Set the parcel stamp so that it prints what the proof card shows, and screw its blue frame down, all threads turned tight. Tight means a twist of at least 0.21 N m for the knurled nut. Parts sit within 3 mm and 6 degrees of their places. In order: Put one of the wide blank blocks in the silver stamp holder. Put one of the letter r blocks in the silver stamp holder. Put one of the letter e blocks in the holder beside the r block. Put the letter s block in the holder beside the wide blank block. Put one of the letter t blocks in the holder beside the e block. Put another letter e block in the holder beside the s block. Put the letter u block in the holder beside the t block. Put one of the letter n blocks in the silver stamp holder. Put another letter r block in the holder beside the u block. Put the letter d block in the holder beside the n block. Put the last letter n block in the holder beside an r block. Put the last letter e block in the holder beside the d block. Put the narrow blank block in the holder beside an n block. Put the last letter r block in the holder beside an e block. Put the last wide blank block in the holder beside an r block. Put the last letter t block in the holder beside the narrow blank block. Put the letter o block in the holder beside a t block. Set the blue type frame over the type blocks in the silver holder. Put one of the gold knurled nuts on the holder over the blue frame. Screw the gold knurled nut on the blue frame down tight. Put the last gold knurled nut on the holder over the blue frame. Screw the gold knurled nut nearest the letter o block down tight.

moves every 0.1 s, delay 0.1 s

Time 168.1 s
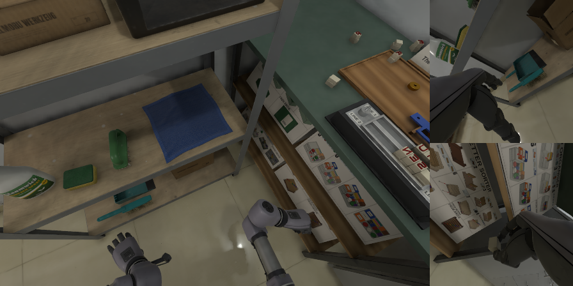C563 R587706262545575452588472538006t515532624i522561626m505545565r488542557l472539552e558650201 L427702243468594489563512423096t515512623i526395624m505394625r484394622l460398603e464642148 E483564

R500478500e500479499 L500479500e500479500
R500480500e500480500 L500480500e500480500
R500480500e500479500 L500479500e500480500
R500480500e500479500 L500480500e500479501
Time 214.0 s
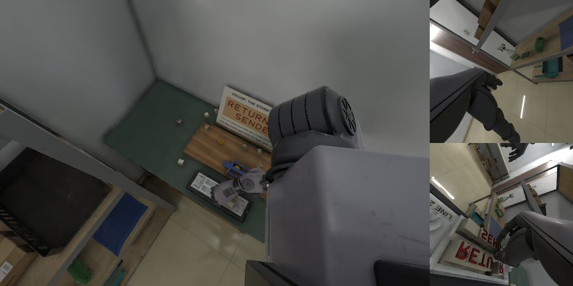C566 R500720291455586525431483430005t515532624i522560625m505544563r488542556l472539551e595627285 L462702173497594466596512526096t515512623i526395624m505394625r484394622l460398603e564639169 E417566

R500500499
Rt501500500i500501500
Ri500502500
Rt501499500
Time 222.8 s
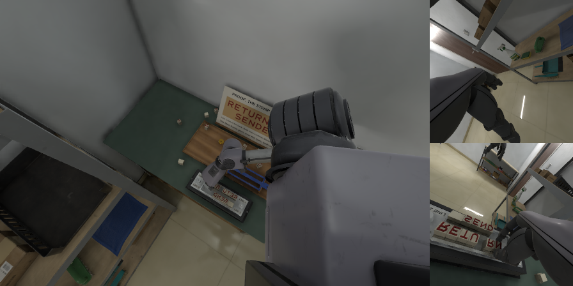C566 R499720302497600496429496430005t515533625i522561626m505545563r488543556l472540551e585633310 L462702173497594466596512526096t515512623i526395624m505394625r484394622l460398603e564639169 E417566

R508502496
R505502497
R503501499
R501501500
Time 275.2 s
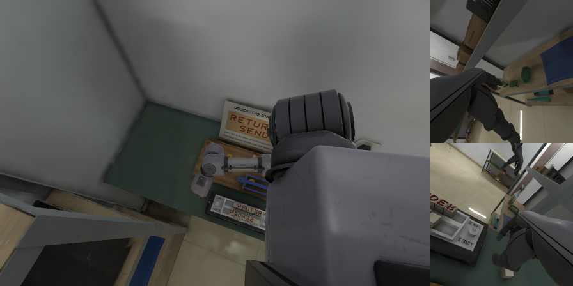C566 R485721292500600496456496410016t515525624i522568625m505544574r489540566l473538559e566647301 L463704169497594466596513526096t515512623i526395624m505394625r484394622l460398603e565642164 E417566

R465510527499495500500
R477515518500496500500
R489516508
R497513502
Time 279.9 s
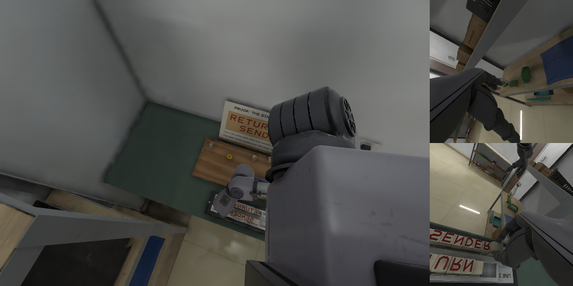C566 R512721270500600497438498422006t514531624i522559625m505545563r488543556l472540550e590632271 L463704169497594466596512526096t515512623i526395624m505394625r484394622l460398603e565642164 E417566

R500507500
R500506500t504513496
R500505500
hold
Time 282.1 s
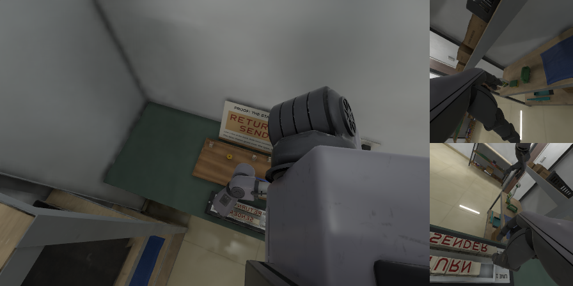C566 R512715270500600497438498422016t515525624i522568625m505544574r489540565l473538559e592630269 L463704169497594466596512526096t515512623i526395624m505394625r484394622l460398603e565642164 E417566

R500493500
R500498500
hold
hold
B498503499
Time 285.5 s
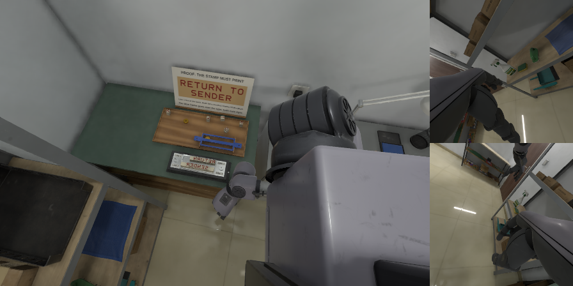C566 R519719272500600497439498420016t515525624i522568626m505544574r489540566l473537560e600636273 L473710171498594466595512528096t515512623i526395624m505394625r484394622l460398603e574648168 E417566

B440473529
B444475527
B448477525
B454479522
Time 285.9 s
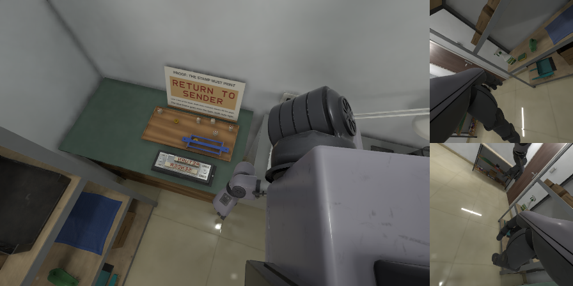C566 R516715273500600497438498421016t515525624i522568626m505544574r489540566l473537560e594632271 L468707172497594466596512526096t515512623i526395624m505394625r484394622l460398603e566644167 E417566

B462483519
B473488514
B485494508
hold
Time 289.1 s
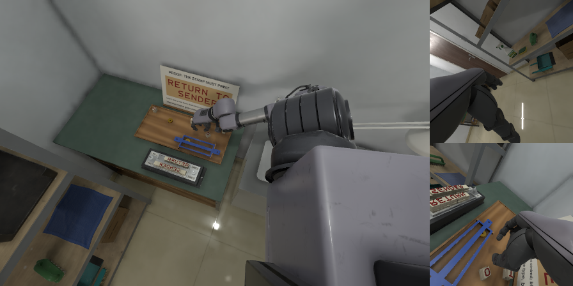C566 R487719371495600499404495528016t515525624i522568626m505544574r489540566l473537560e575627340 L463709169496594467596512525096t515512623i526395624m505394625r484394622l460398603e565647163 E417566

R519511550501510500500
R512518535500507500500
R507526520500505500500
R502525507
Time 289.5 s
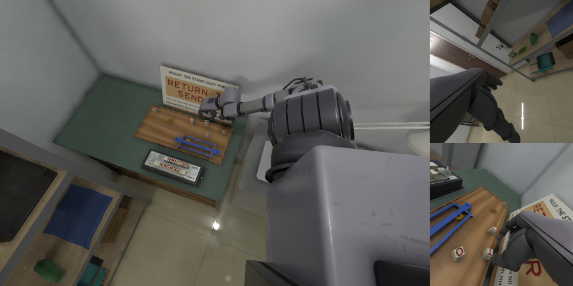C566 R493726387495600500408495539016t515525624i522568626m505544574r489540566l473537560e570629342 L463709169496594466596512525096t515512623i526395624m505394625r484394622l460398603e565647163 E417566

R501517501
R500508500
hold
R500501500
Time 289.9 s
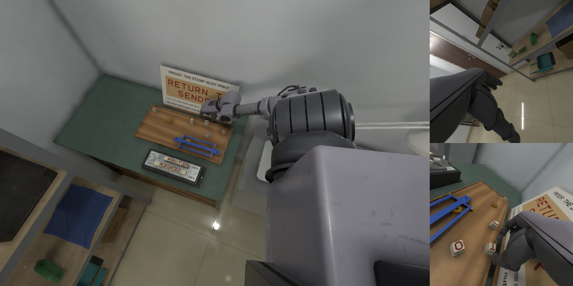C566 R493731387495600500408495539016t515525624i522568626m505544574r489540566l473537560e567632340 L463709169496594466596512525096t515512623i526395624m505394625r484394622l460398603e565647163 E417566

hold
hold
hold
R496507500
R493514501501500499500i500499500
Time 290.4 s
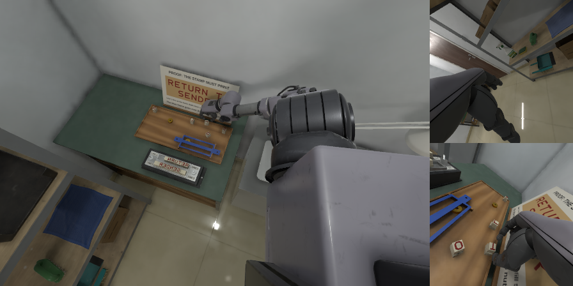C566 R493731387495600500408495539016t515525624i522568626m505544574r489540566l473537560e567633340 L463709169496594466596512525096t515512623i526395624m505394625r484394622l460398603e565647163 E417566

R493516500t500503500i499495500
R497513500
R500508501t500503501i499495500
Rt500503501i499495500
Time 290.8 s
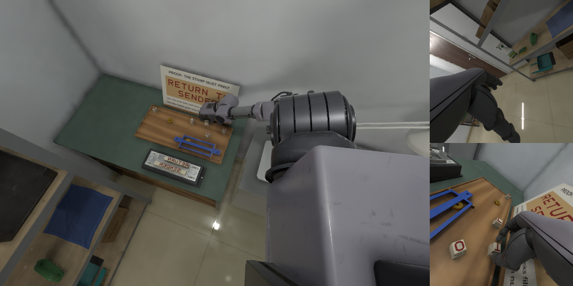C566 R491737387496600501408496539013t515527624i522565626m505544574r489540566l473537560e561637337 L463709169496594466596513525096t515512623i526395624m505394625r484394622l460398603e565647163 E417566

R500500500t500503500i499495500
Rt500505500i499495500
Rt500501500i500498500
Rt501506499i500494498r500500499l500500499
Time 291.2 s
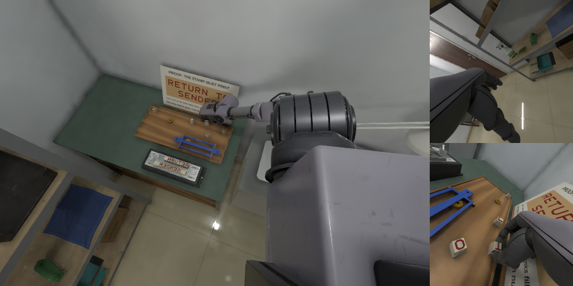C566 R491738387496600501408496539008t515529625i522560626m505544574r489540566l473537560e561638337 L463709169496594466596512525096t515512623i526395624m505394625r484394622l460398603e565647163 E417566

R500498500t501512497i499489496m500500497r500500497l500500498
R500492500t502516495i499486494l500500497
R499483499500499500500m500500497r500500497
R494472494500495500500t503516495i499485494m500500497r500500497l500500498
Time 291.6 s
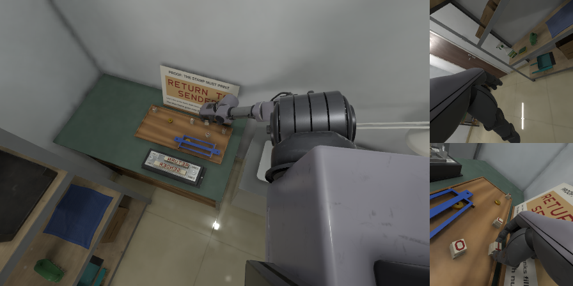C566 R491736387496600501408496539006t514531625i521559626m505544572r489540564l473538558e562637337 L463709168496594466596512525096t515512623i526395624m505394625r484394622l460398603e565647163 E417566

R487466487500490500500m500500497l500500498
R476471475500483500500m500500497r500500497l500500498
R466483464499476500500
R459490458499472501500m500500497r500501497l500501498
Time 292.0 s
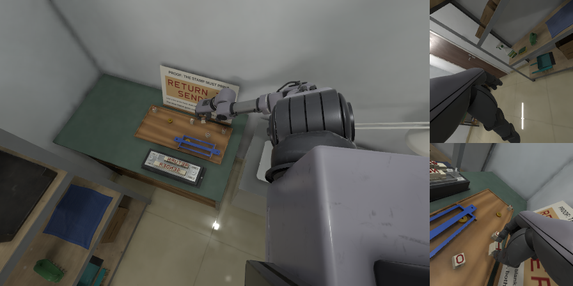C566 R485724381496600501403496525005t514531624i521559625m505544568r489540560l473537555e568630342 L463709169497594466596512525096t515512623i526395624m505394625r484394622l460398603e565647163 E417566

R458493457499470501500
R458494456499470500500
R457494455499470500500m500500497r500501498l500501498
R456494455499469500500
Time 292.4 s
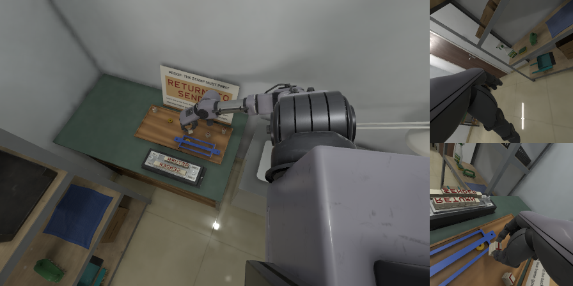C566 R468721363496600499402496482005t514531624i521559625m505544566r488541558l473538553e558635341 L463709169496594466596512525096t515512623i526395624m505394625r484394622l460398603e565647163 E417566

R457495456499470500500
R458495457499470500500
R459495457500471500500t504515496m500501499r500501500l500501499
R465495464500476500500
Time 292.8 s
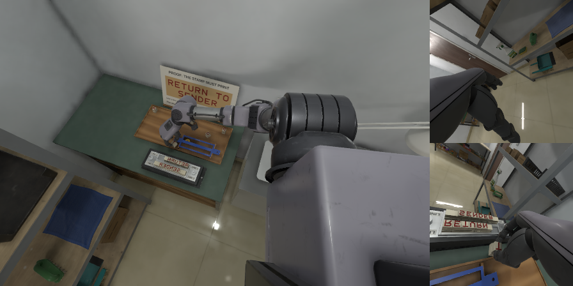C566 R449718344497600496420495441005t514531624i521559625m505544563r488542556l472539552e538645332 L463709169496594466596513525096t515512623i526395624m505394625r484394622l460398603e565647163 E417566

R474498473499481499500
R485504485500489499500
R493508494500496500500
R500507498
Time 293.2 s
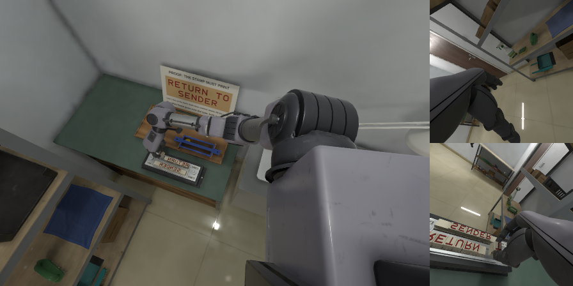C566 R437718332498600496440495420006t514531624i521559625m505545562r488543556l472540551e520647324 L463709169496594466596513525096t515512623i526395624m505394625r484394622l460398603e565647163 E417566

hold
hold
hold
hold
R499502501501502500500
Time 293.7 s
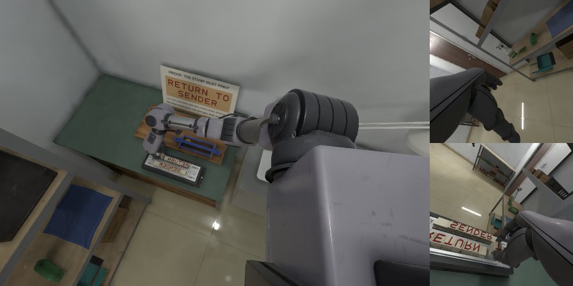C566 R437720331498600495441495420006t514531624i521559625m505545562r488543556l472540551e519647323 L463709169496594466596512525096t515512623i526395624m505394625r484394622l460398603e565647163 E417566

R498505501501504499500
R499510499
R500513499
R501513500
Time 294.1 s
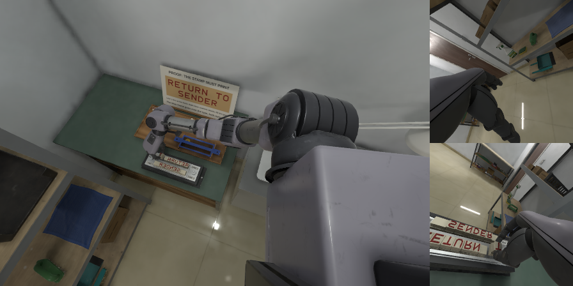C566 R436722331499600496438496422006t514531624i521559625m505545562r488543556l472540551e518648322 L463709169496594466596512525096t515512623i526395624m505394625r484394622l460398603e565647163 E417566

R501511501
R501509500
R500507500
R501506500
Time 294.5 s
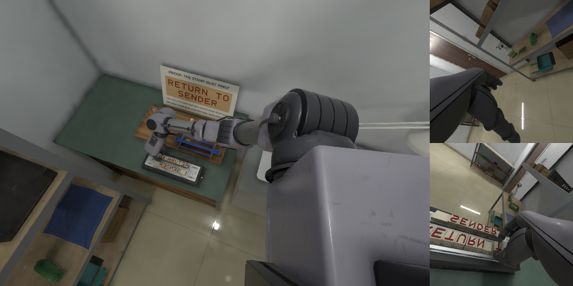C566 R437727331499600496438496422006t514531624i521559625m505545562r488543556l472540551e516648321 L463709169496594466596512525096t515512623i526395624m505394625r484394622l460398603e565647163 E417566

R501504500
R501502500
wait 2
R501500501t502508498i499492498
R501500502t501500500i500499500
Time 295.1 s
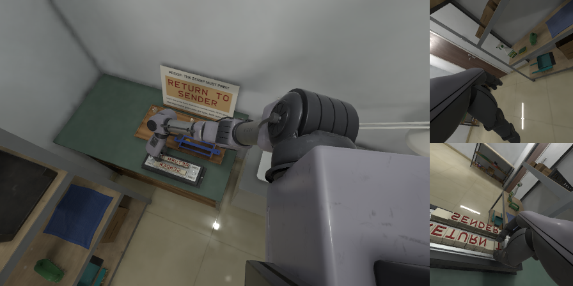C566 R437728331499600496438496422006t514531624i522559625m505545562r488543556l472540551e515648320 L463709169496594466596512525096t515512623i526395624m505394625r484394622l460398603e565647163 E417566

Rt500499500i500501500
R501500501
Rt500499500i500500499
Rt500498500i500500499
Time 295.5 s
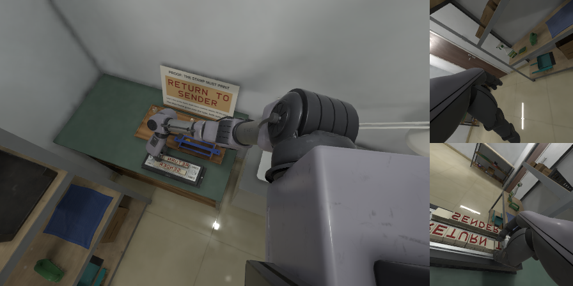C566 R437728332499600496438496422008t514530624i522562626m505545562r488543556l472540551e515647321 L463709169496594466596512525096t515512623i526395624m505394625r484394622l460398603e565647163 E417566

Rt500496500i500502499
hold
Rt500498500i500502500
hold
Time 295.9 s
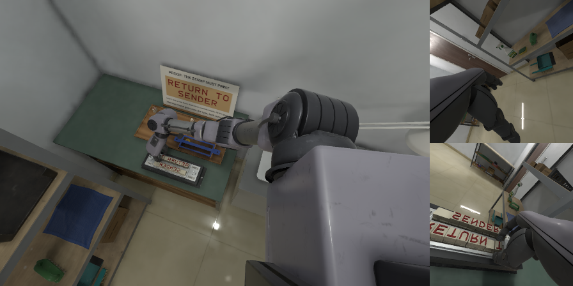C566 R437728332499600496438497422013t514527624i522564625m505545562r488543556l472540551e515647321 L463709169496594466596512525096t515512623i526395624m505394625r484394622l460398603e565647163 E417566

Rm500499502r500499502l500499502
R500498500t500498500i500502500m500499504r500499504l500499503
R501492500i500503500m500499506r500498506l501498505
R504487502500502500500t501498500m500500506r500498506l500498505
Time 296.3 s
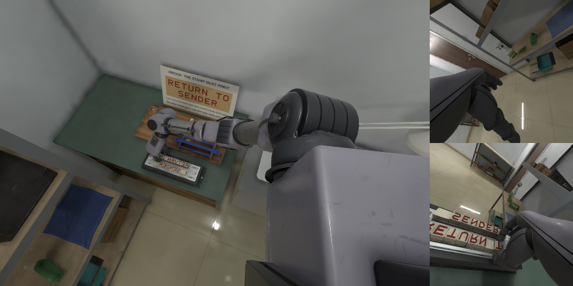C566 R437728332499600496438496422014t514526624i522565625m505544565r488542559l473539553e515648321 L463709169496594466596512525096t515512623i526395624m505394625r484394622l460398603e565647163 E417566

R515489510500505500500m500500506r500499505l500499505
R528495519500509500500i500501500m500500506r500499504
R541499527500512500500l500500502
R547502531500514501500
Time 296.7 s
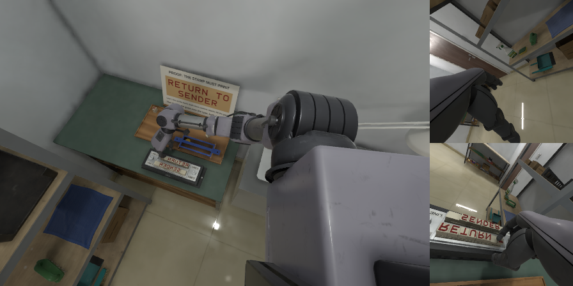C566 R446724337499600497430497428016t515525624i522568625m505544573r489540565l473538558e526648325 L463709169497594466596512525096t515512623i526395624m505394625r484394622l460398603e565647163 E417566

R550503534499515501500l500500501
R550503534499516500500
R551503535500516500500
R550503533500515501500
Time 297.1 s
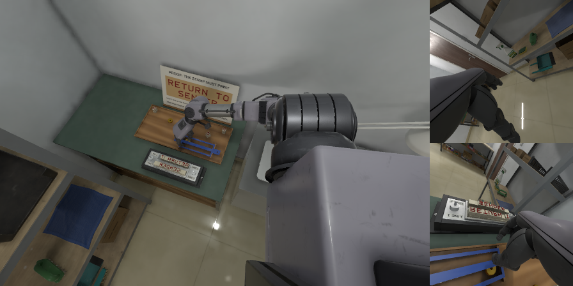C566 R468725352498600497416496446016t515525624i522568625m505544574r489540566l473538559e549640337 L463709169497594467596512525096t515512623i526395624m505394625r484394622l460398603e565647163 E417566

R549503533499515501500
R547504532499515500500
R537506526500512500500
R527509518500508500500
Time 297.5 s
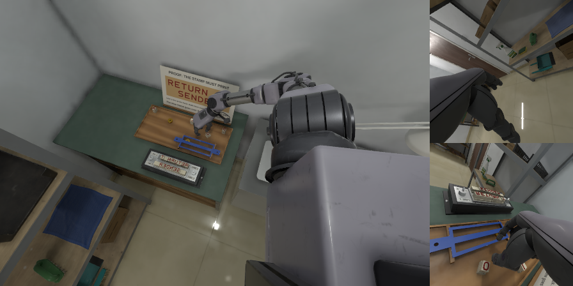C566 R488726366496600497406496466016t515525624i522568625m505544574r489540566l473538560e564626348 L463709169497594467596512525096t515512623i526395624m505394625r484394622l460398603e565647163 E417566

R514511509500504500500
R505512503
hold
R500503500
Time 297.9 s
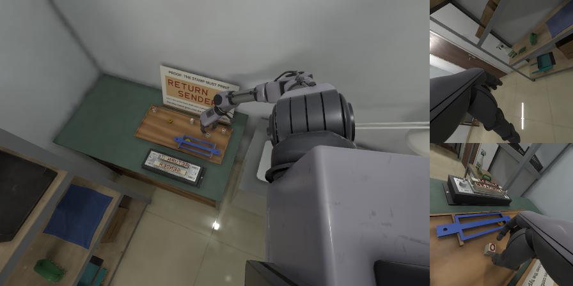C566 R494731369496600497404495472016t515525624i522568625m505544574r489540566l473538560e565625348 L463709168496594466596512525096t515512623i526395624m505394625r484394622l460398603e565647163 E417566

hold
hold
hold
hold
R496506497500501500500
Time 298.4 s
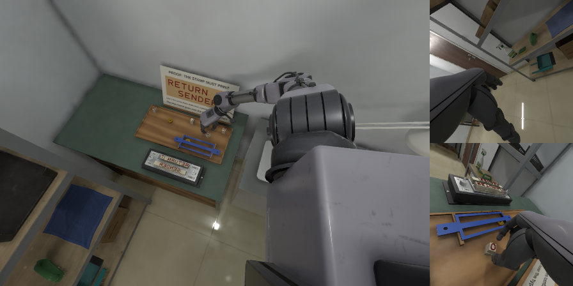C566 R494731369496600497404495471016t515525624i522568625m505544574r489540566l473538560e564626347 L463709169496594466596512525096t515512623i526395624m505394625r484394622l460398603e565647163 E417566

R493513495500502500500t500502500
R495515496t500505500i500496500
R499513499t500505500
R500507501t500505500
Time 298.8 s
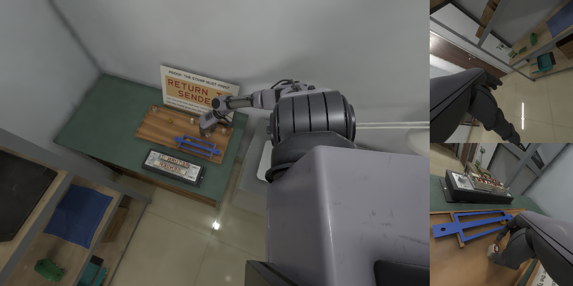C566 R492736368496600497404495473013t515528624i522566625m505544574r489540566l473538560e562631344 L463709168496594466596513525096t515512623i526395624m505394625r484394622l460398603e565647163 E417566

Rt500504500i500496500
Rt500504500i500496500
Rt500504500i500496500
Rt500502499i500498499
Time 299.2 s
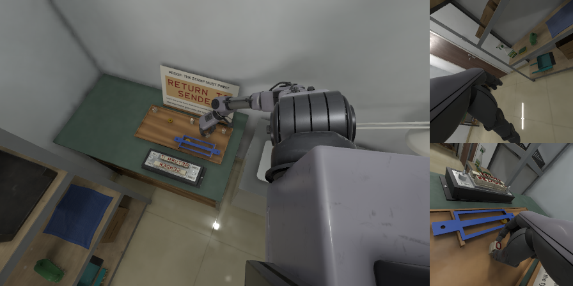C566 R492737368496600497404495473007t515532625i522563626m505544574r489540566l473538560e560632343 L463709169496594466596512525096t515512623i526395624m505394625r484394622l460398603e565647163 E417566

Rt501507498i500493498m500500499r500501499l500500499
R500499500t501513496i499488496m500500497r500500497l500500497
R500491501t502514495i499487495
R499481500t502514495i499487495m500500497r500500497
